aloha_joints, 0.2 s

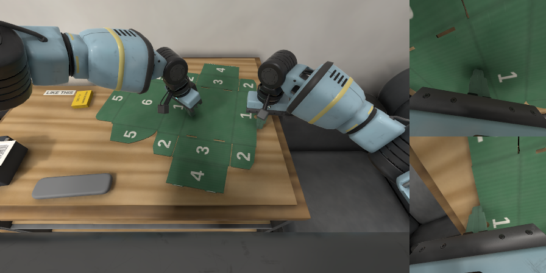R joints 91 28 -64 84 64 -101 58, 563 -187 826, -1 -5 -100, 18 98 -5, 0. L joints 126 11 -124 71 110 -49 9, 617 47 829, 15 -19 -97, 70 72 -3, 0. Torso joints 396. Base. Head 0 55. Camera 187 -1 1290, 58 0 -82, 0 -100 0
[2.196, 0.194, -2.158, 1.237, 1.918, -0.859, 0.151, 0.00, 1.582, 0.493, -1.124, 1.462, 1.111, -1.768, 1.019, 0.00, 0.396, 0.000, 0.000, 0.000, -0.001, 0.959]

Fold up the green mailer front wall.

[2.169, 0.186, -2.162, 1.214, 1.913, -0.841, 0.139, 0.00, 1.602, 0.473, -1.109, 1.456, 1.130, -1.781, 1.021, 0.00, 0.396, 0.000, 0.000, 0.000, -0.003, 0.959]
